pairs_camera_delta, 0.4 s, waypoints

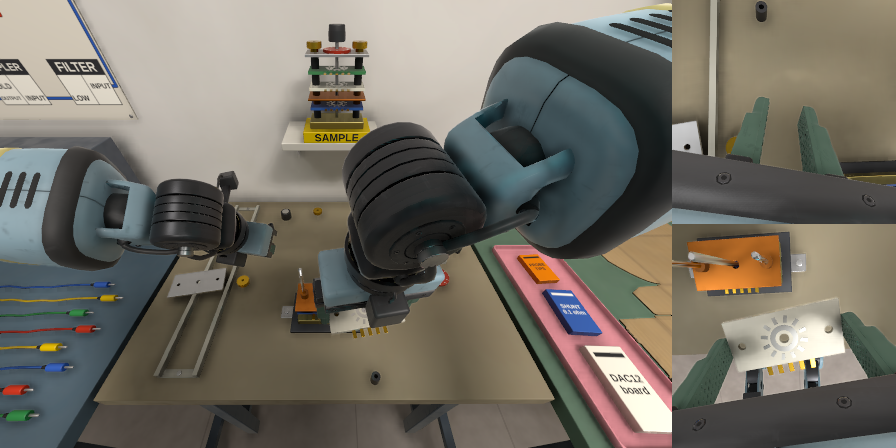R 38 110 319, -2 61 80, 99 -12 12, 97. L -149 47 482, 11 26 96, 98 12 -15, 28. Base. Head 0 43. Camera 443, 0 -73 -68

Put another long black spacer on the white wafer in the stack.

R: position x=-55 y=-43 z=-3 rotation rx=+0.3 ry=+7.0 rz=+6.2 grip=-10 | L: position x=-23 y=-48 z=+80 rotation rx=-2.0 ry=+2.2 rz=+2.6 | base forward=+0 left=+0 turn_left=+0.0 | head pan=+0.0 tilt=-0.1
